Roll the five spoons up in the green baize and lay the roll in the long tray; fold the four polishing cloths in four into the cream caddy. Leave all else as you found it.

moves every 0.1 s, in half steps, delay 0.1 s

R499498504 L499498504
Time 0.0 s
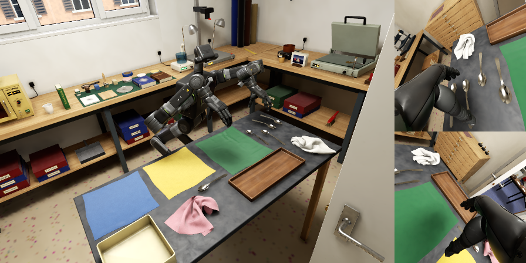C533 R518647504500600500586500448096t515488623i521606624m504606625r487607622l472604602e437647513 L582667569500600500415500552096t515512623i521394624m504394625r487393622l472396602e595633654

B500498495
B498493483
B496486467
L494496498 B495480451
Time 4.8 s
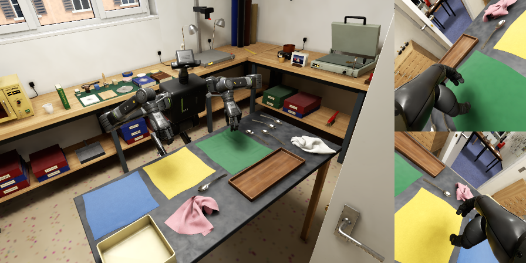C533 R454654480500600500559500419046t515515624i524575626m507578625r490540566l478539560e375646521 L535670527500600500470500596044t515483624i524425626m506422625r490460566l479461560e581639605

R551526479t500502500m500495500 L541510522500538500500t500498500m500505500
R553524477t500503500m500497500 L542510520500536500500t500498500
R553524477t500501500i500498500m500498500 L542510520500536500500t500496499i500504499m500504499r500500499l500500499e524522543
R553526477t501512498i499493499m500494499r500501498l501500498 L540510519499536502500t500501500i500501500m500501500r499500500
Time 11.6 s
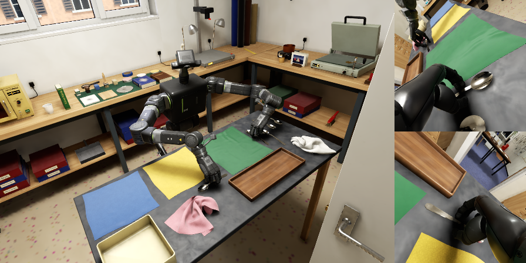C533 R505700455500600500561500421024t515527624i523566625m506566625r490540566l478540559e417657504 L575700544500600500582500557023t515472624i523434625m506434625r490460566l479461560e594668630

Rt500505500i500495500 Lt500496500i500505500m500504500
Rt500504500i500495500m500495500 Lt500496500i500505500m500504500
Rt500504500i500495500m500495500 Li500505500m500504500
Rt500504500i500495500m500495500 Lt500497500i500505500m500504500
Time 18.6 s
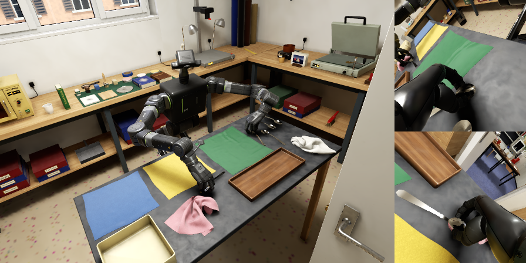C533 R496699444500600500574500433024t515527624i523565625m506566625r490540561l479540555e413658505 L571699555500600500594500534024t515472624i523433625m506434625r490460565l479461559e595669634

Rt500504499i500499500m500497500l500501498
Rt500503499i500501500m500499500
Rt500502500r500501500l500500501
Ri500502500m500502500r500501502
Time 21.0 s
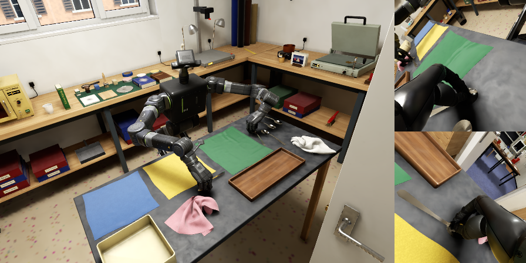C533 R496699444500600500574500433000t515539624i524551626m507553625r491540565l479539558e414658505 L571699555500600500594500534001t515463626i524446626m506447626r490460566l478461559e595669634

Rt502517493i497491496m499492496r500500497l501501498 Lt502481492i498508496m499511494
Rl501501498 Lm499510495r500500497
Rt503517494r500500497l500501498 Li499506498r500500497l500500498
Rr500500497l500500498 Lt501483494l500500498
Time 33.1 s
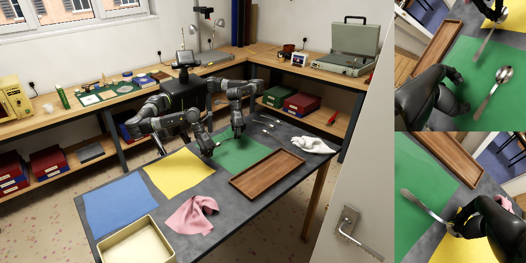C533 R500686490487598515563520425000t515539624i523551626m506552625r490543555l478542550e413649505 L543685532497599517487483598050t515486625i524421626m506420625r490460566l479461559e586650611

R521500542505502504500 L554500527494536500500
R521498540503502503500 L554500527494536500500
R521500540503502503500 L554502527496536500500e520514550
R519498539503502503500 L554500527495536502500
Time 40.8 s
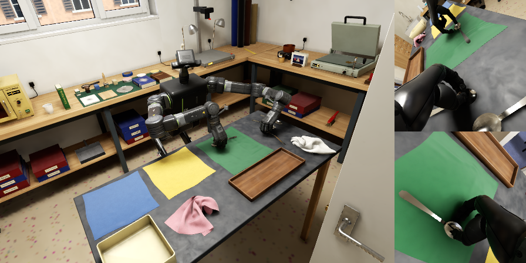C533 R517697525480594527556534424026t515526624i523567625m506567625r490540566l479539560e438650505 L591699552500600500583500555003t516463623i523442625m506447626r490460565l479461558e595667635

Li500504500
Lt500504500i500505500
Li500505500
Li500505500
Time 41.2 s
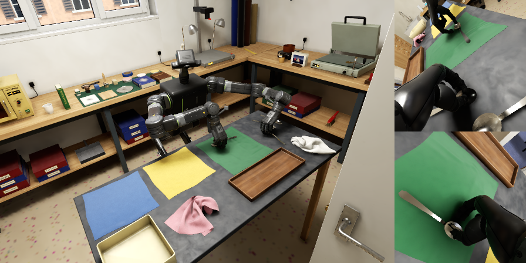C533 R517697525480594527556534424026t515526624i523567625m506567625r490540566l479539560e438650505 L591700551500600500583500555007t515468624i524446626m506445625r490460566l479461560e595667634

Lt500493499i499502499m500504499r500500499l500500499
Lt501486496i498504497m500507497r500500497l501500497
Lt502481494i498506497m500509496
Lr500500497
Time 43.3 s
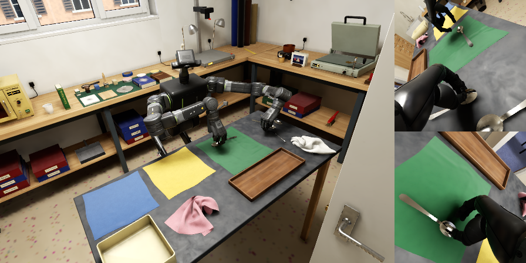C533 R516689523482595526556532423026t515526624i523567625m506567625r490540566l479539560e436646506 L590694552500600500583500556000t516462624i523449625m506450625r490458556l478458551e595665634

R443478481493500495500 L469466497501478498500
R438482479493500495500 L462470494501472498500
R438486479493500495500 L454476491501468498500
R445488481495500496500e439498503 L447484487503466497500
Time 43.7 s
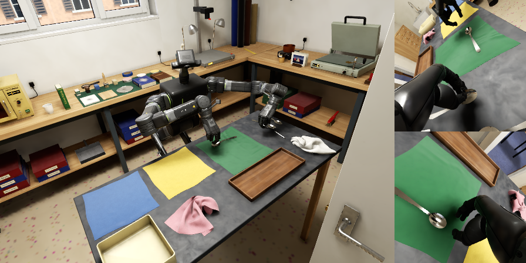C533 R505684519485597521557526422026t515526624i523567625m506567625r490540566l479539560e422646505 L584687551500600501572499569000t516462624i523449625m506450625r490458556l478458551e596663637

R453492484494500498500e447498504 L442490483504464495500
R457496488496500499500e456502505 L440494477506464496500
R461498490496500499500e456504505 L438498477506464496500
R462498488497500497500 L439498475508464497500
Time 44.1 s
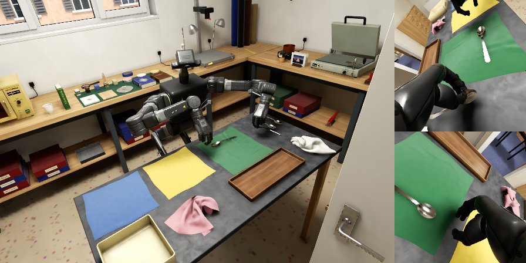C533 R497683516487598518557522421026t515526624i523567625m506567625r490540566l479539560e414646506 L575686548502600504556496583000t516462624i523449625m506450625r490458556l478458551e596661637

R461498490 L438498477508464497500
R461498490497500497500 L438500477508462497500e491476460
R463498490 L438500477508462497500
R463498490496500499500 L438498477510462497500
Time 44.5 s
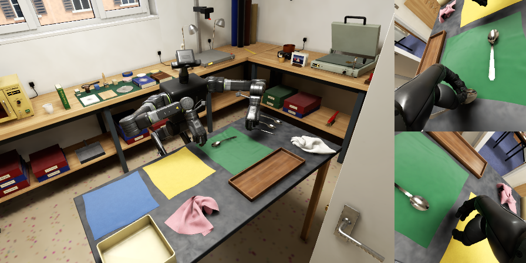C533 R490683514489598516558519421026t515526624i523567625m506567625r490540566l479539560e405647507 L563686543503599510533490594000t516462624i523449624m506450625r490458556l478458551e595658631

R463498490496500499500 L438498477510464497500
R464498488496500499500 L439500475509464499500
R464498488497500497500 L441500476509464499500
R463498490497500497500 L442500478509462499500
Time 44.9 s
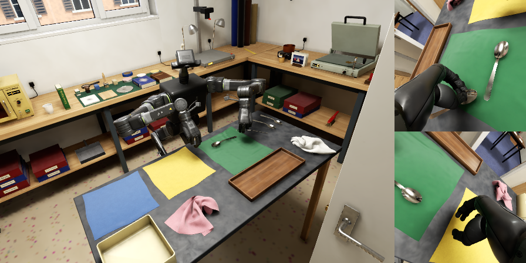C533 R482683511490599513558516420026t515526624i523567625m506567625r490540566l479539560e394649510 L549687537501598518506482598000t516462624i523449624m506450625r490458556l478458551e590653617

R463498490496500499500 L440498477509462499500
R463498490496500499500 L440500477508462501500
R465498491496500499500 L442500478508464501500e459476440
R465498491497500497500 L442500478507464503500
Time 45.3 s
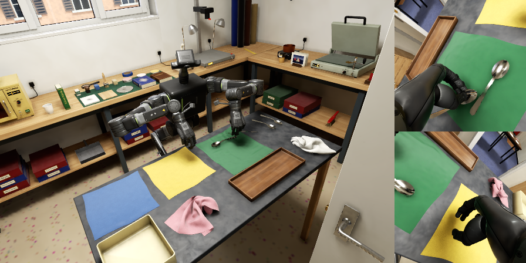C533 R474683508492599511558514420026t515526624i523567625m506567625r490540566l479539560e386651514 L537687533495597524481476595000t516462624i523449624m506450625r490458556l478458551e582649605

R465496491497500497500 L442498478507464503500m499505498r499499500
R463496490496500499500 L442500478507464503500
R465496491496500499500 L444500479507464503500
R467498492496500499500 L449502481507468505500
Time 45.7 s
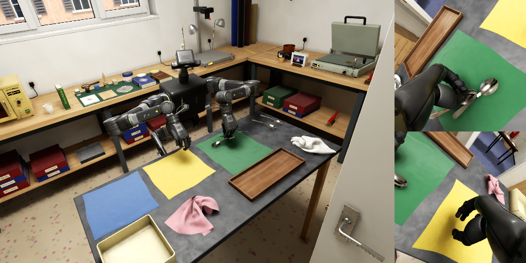C533 R467683506494599509559511420026t515526624i523567625m506567625r490540566l479539560e378652519 L525687528488596527459470586000t515462624i523450624m506450625r490457556l478458551e573646594

R471498493 L459506484505472504500
R478498496498500499500 L471510491503480503500
R485498499 L482512496502488501500
R491498501 L494510500502496501500
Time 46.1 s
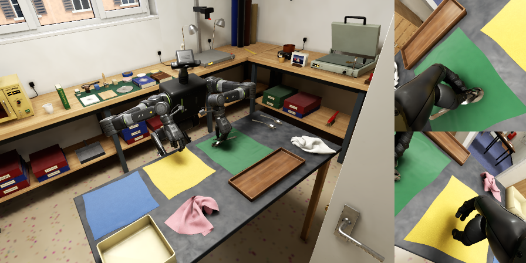C533 R462683504495600507559509420026t515526624i523567625m506567625r490540566l479539560e373653522 L517689525481594527445467577000t515462624i523450624m506450625r490457556l478458551e567647589

R496496500 L497508501
R497496501
hold
hold
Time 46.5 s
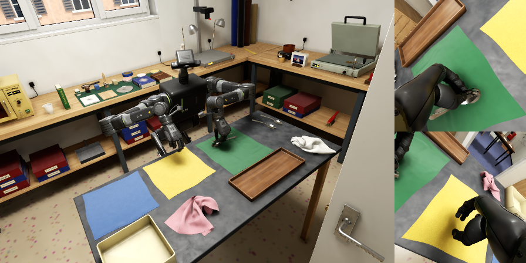C533 R461683504495600507559509420026t515526624i523567625m506567625r490540566l479539560e373653523 L517691525480594528445466576000t515462624i523450624m506450625r490457556l478458551e567648588

hold
hold
L501498503
R502498505 L503498503
R504498506 L505498504
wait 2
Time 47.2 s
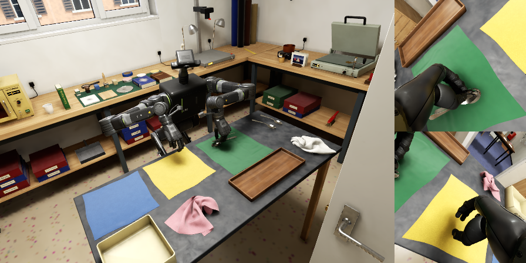C533 R461683504495600507559509420026t515526624i523567625m506567625r490540566l479539560e373653523 L517691525480594528445466576000t515462624i523450624m506450625r490457556l478458551e567648588

hold
L499500504
L499502502
L499504502501502498500
L499508502501504496500
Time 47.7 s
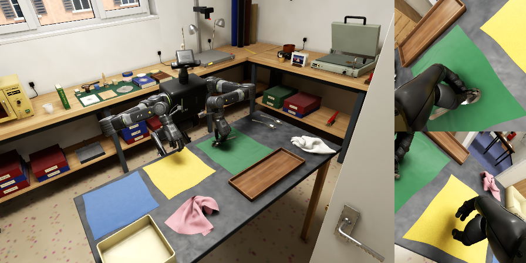C533 R461683504495600507559509420026t515526624i523567625m506567625r490540566l479539560e373653523 L517691525480594528445466576000t515462624i523450624m506450625r490457556l478458551e567648588

L497510501503506497500
L497512501503506497500
L499512502501506496500
L499512502501504496500
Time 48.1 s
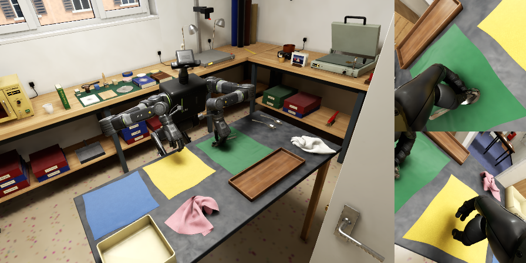C533 R461683504495600507559509420026t515526624i523567625m506567625r490540566l479539560e373653523 L517693525483594530447465577000t515462624i523450624m506450625r490457556l478458551e566649587

L499508502
L499504502501502498500
hold
hold
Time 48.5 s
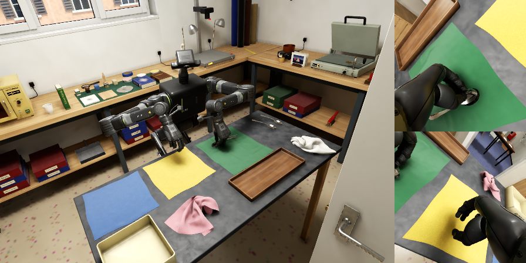C533 R461683504495600507559509420026t515526624i523567625m506567625r490540566l479539560e373653523 L517696525485594531448466578000t515462624i523450624m506450625r490457556l478458551e566649587

hold
Lt499495499i500502500m500502499
Lt501500500i500501500m500501500
Lt500501500i500499500m500499500
Lt500501500i500498500m500498500
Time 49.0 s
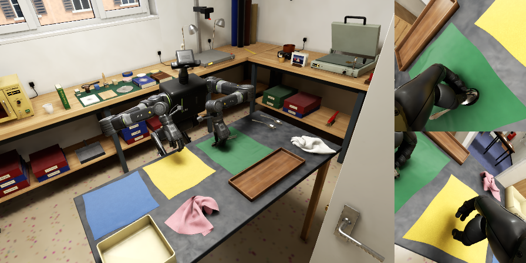C533 R461683504495600507559509420026t515526624i523567625m506567625r490540566l479539560e373653523 L517696525486594531448466578000t515463624i524449625m506450625r490457556l478458551e565649587

Lt500501500i500497500m500497500
Lt500502500i500497500m500497500
Lt500508500i500489500m500488500r500501502l500501503
Lt500514500i500484500m500483500r500502506
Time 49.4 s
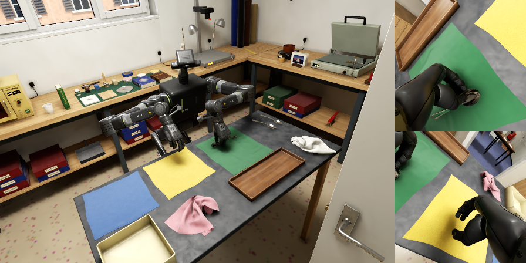C533 R461683504495600507559509420026t515526624i523567625m506567625r490540566l479539560e373653523 L517696525486594531448466578003t515465624i523447625m506447625r490457556l478458551e565649587

Lt500518500i500480500m500479500r500501505l501502506
Lt500517500i500482500m500482500r500501503l500501504
Lt500509500r500500502l500500503
Lr500500502l500500502
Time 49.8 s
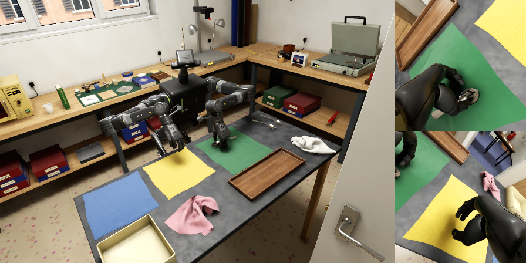C533 R461683504495600507559509420026t515526624i523567625m506567625r490540566l479539560e373653523 L517696525486594531448466578041t515482624i524426625m506426625r490459561l478460556e565649587

Lr500500502
Lr500500502
Lr500500502l501500501
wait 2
Lr500501501l500501501
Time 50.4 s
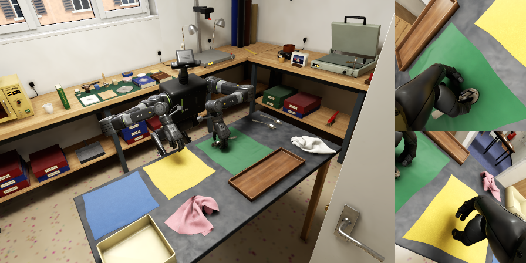C533 R461683504495600507559509420026t515526624i523567625m506567625r490540566l479539560e373653523 L517696525486594531448466578050t515486624i524421625m506421625r490459565l479461559e565649587

hold
L501494503
L502492501497500501500
L502486501
L506482502496500500500
L511478504494502498500
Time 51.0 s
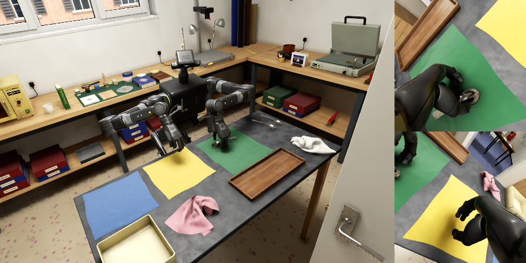C533 R461683504495600507559509420026t515526624i523567625m506567625r490540566l479539560e373653523 L517694524486594530448467579050t515486624i524421625m506421625r490460566l478461560e566649587

L523476507491506496500e517482517
L537472510490512498500
L550470515487520500500
L562470521487528500500
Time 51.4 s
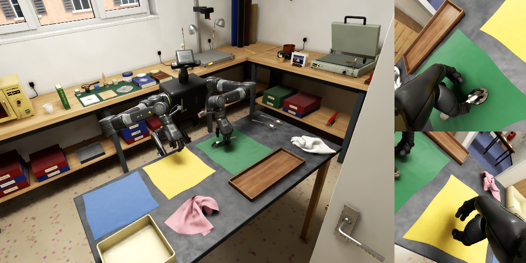C533 R461683504495600507559509420026t515526624i523567625m506567625r490540566l479539560e373653523 L522690525488596525452472583050t515486624i524421625m506421625r490460566l478461560e569646591

L569474526488532498500
L572480531488532498500
L571488538490534498500
L570496541492534499500e550514577
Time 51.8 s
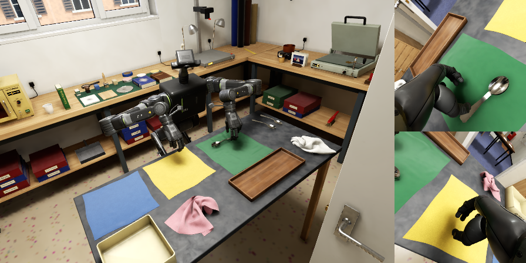C533 R461683504495600507559509420026t515526624i523567625m506567625r490540566l479539560e373653523 L536685530495598519471480594050t515486624i524421625m506421625r490460566l478461560e580647602

L571500544494536500500
L571500544494536500500
R499498502 L571500544496536500500
L571500544494536500500
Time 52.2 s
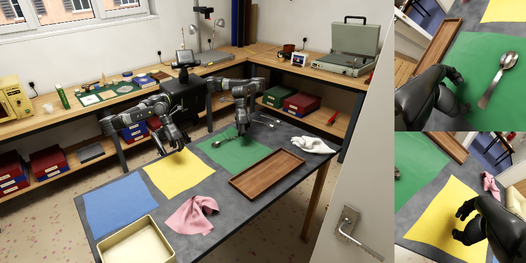C533 R461683504495600507559509420026t515526624i523567625m506567625r490540566l479539560e373653523 L550686537499599515494485599050t515486624i524421625m506421625r490460566l478461560e590651618

L571500544494536500500
L571500544494536500500
L573500545496536500500
L573502545495536502500
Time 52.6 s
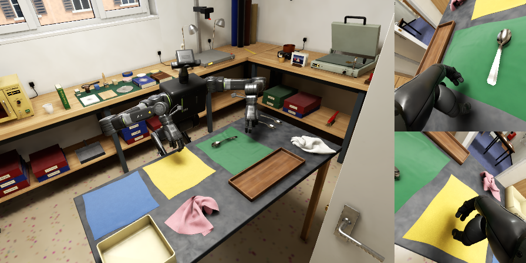C533 R461683504495600507559509420026t515526624i523567625m506567625r490540566l479539560e373653523 L564686545502599511519489598050t515486624i524421625m506421625r490460566l478461560e595655632

L571502544495536502500e509512557
L572500542493536502500
L572500542495536502500
L569500543495536502500
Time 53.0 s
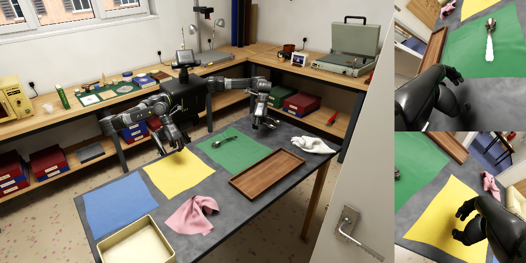C533 R461683504495600507559509420026t515526624i523567625m506567625r490540566l479539560e373653523 L579686553503600506542493591050t515486624i524421625m506421625r490460566l478461560e597658643

L571500544495536502500
L569500543495536502500
L570502541495534502500
L564504539497532503500
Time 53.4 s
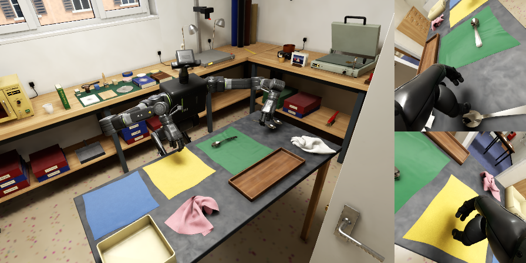C533 R461683504495600507559509420026t515526624i523567625m506567625r490540566l479539560e373653523 L593687561502600502563497578050t515486624i524421625m506421625r490460566l478461560e597661649

L554508533497528503500
L540514524499522502500e500500496
L524520515499514502500
L512522509500506500500
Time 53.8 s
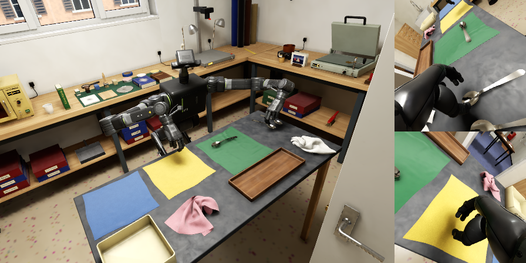C533 R461683504495600507559509420026t515526624i523567625m506567625r490540566l479539560e373653523 L603689567500600500575500566050t515486624i524421625m506421625r490460566l478461560e597662649

L503520503
L499514502
L499508502
hold
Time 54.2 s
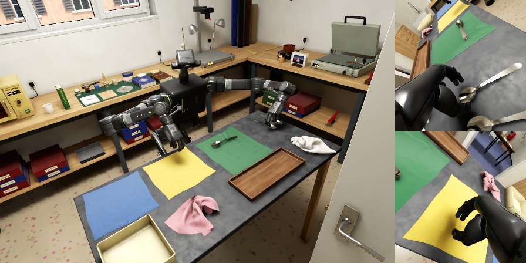C533 R461683504495600507559509420026t515526624i523567625m506567625r490540566l479539560e373653523 L604693567500600500576500565050t515486624i524421625m506421625r490460566l478461560e597663649

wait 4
L498498499
L496498499
hold
hold
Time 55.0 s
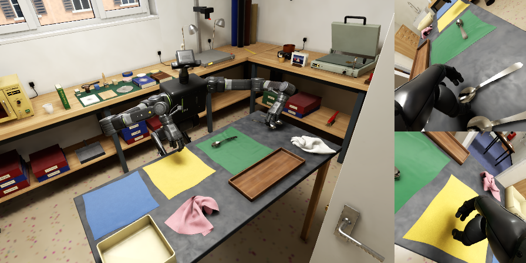C533 R461683504495600507559509420026t515526624i523567625m506567625r490540566l479539560e373653523 L603694567500600500576500565050t515486624i524421625m506421625r490460566l478461560e597663649

hold
L499500502
L499502502
L499506502
L499510502500502500500
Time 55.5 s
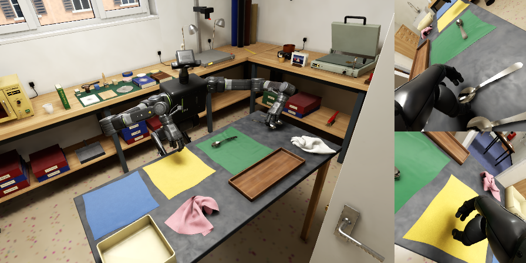C533 R461683504495600507559509420026t515526624i523567625m506567625r490540566l479539560e373653523 L603694567500600500576500565050t515486624i524421625m506421625r490460566l478461560e597663649

L499514502
L499516502
L499514502
L499512502500502500500
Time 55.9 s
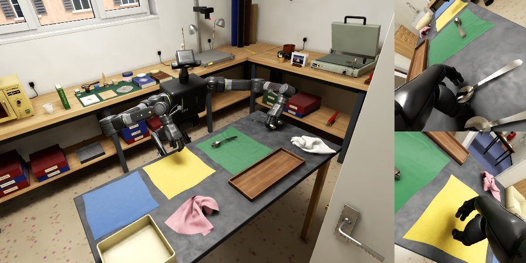C533 R461683504495600507559509420026t515526624i523567625m506567625r490540566l479539560e373653523 L603698567500600500577500564050t515486624i524421625m506421625r490460566l478461560e597665649

L499508502
L499506502
hold
hold
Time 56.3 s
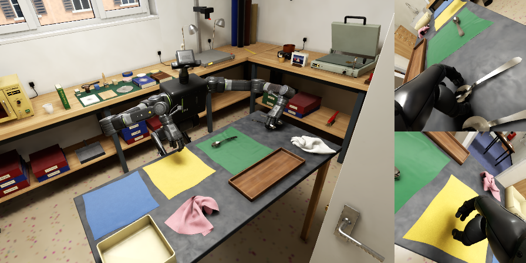C533 R461683504495600507559509420026t515526624i523567625m506567625r490540566l479539560e373653523 L604699567500600500577500563050t515486624i524421625m506421625r490460566l478461560e597665649

hold
Lt500495500i500504500m500505500
hold
Lt500495500i500504500
Lt500496500i500504500m500504500
Lt500496500i500504500m501504500
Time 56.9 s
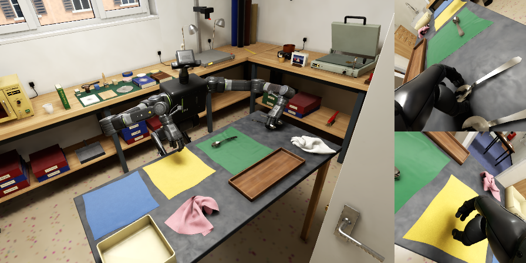C533 R461683504495600507559509420026t515526624i523567625m506567625r490540566l479539560e373653523 L604699567500600500577500563042t515482624i524424625m506425625r490460566l478461560e597665649

Lt499496500i500504500m501504500
Lt499496500i500504500m500504500
Lt500496500i500504500m500505500
Lt500501500i500504500m500499500
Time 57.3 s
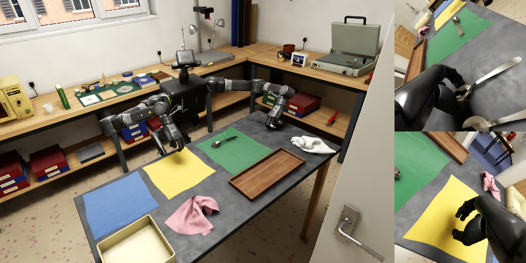C533 R461683504495600507559509420026t515526624i523567625m506567625r490540566l479539560e373653523 L604699567500600500577500563034t515478625i523429625m507429625r490460566l478461560e597665649

Lm500499500
Lt500496499i500499500m500502499
Lt501487498i500502500m500506499r500500498l501499498
Lt501482496i499505499m500509498r500500497
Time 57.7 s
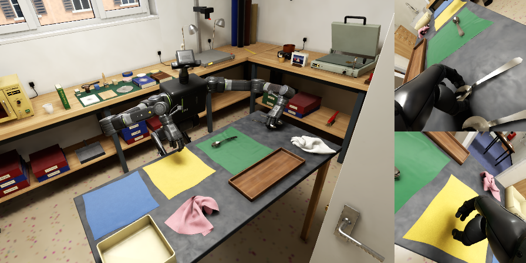C533 R461683504495600507559509420026t515526624i523567625m506567625r490540566l479539560e373653523 L604699567500600500577500563033t515479625i524431625m506429625r490460566l478461560e597665649

Li499507499l501499497
Lt501488498r500500497
Lt501489497m499507498r500500497l500500498
Lt501487497i500505499l500500498
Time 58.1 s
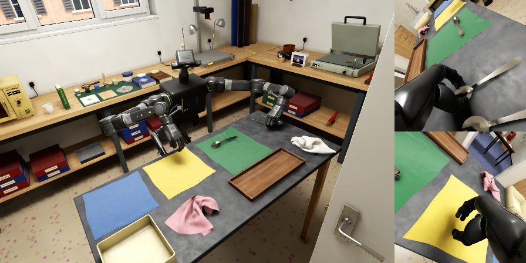C533 R461683504495600507559509420026t515526624i523567625m506567625r490540566l479539560e373653523 L604699567500600500577500563024t515472624i523434625m507433625r490460562l479460556e597665649

Lt501486496m499507498r500500497l500500498
Lt501485496i499506499l501499498
hold
Lr500499498l500499498
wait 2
Li500505498r500499498l500499498
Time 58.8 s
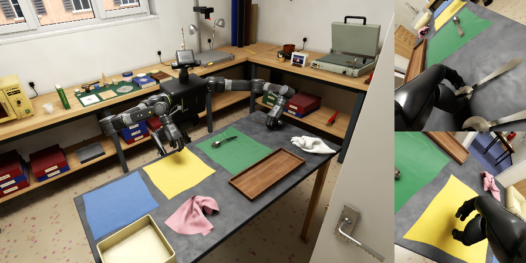C533 R461683504495600507559509420026t515526624i523567625m506567625r490540566l479539560e373653523 L603699567500600500577500563023t515473624i523435625m506434625r490459558l478459552e597665649

hold
hold
Lr500498499
Lt501493498i500504500m500505499
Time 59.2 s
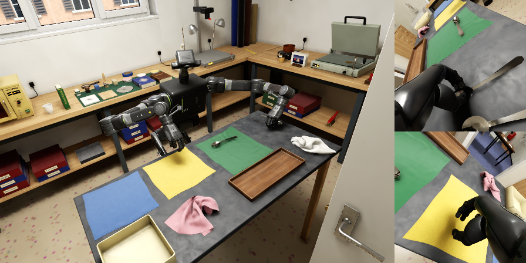C533 R461683504494600507559509420026t515526624i523567625m506567625r490540566l479539560e373653523 L604699567500600500577500563004t516459621i523439623m506440623r490458556l478458551e597665649

Lt500496499
Lt499512504i501494502m501496502r500501502l501501502
Lt499508505i501498502m501500503r500503511l501503509
Lt499506504i501500502r500503510
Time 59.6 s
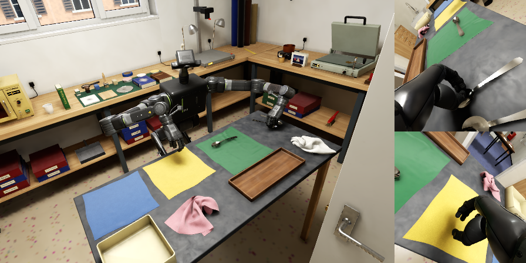C533 R461683504495600507559509420026t515526624i523567625m506567625r490540566l479539560e373653523 L604699567500600500577500563011t515464623i524437625m506439624r490459559l479459553e597665649

Lt500498501
Lt500494500i500506500m500505500
Lt500494500i500507500m500506500
Li500507500m500506500
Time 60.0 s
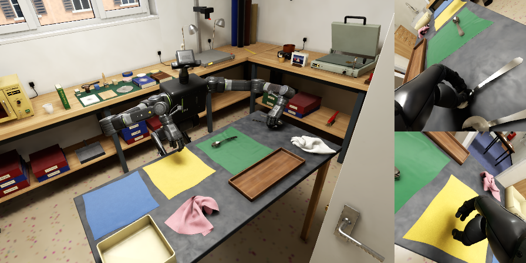C533 R461683504495600507559509420026t515526624i523567625m506567625r490540566l479539560e373653523 L604699567500600500577500563004t515462625i524442626m507444626r490460566l479461560e597665649

Li499505499m500501499
Lt500493497i499503498m499503497r500500499l500500499
Lt500492497i499503498m499503498r500500498l500500498
Lt500492498i499503499m499504499r500500497l500500497
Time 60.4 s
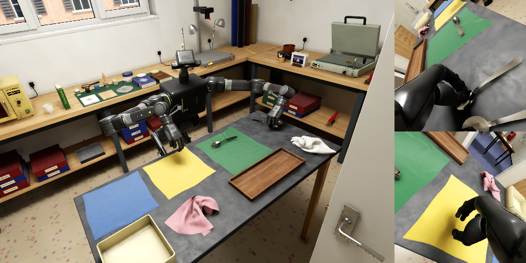C533 R461683504495600507559509420026t515526624i523567625m506567625r490540566l479539560e373653523 L604699567500600500577500563000t515457624i524448625m506447624r490460565l479461559e597665649

Lt501493498m500504499r500500497
Lt501492498i499504499m500504499r500500497l501499498
Lt501491497i499505498m500505498l501499498
Lm500504498r500499498
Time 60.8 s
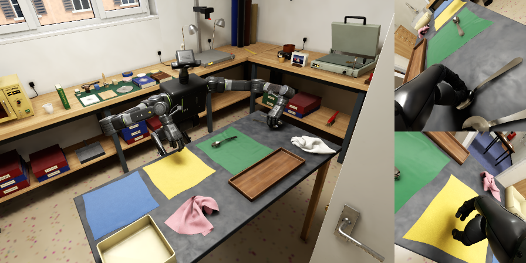C533 R461683504495600507559509420026t515526624i523567625m506567625r490540566l479539560e373653523 L604699567500600500577500563000t515456624i524448625m506448625r490460562l479460556e597665649

Lt501495498i499503499m500503499l500499498
hold
Lr499499498
Lt501493498l500500498
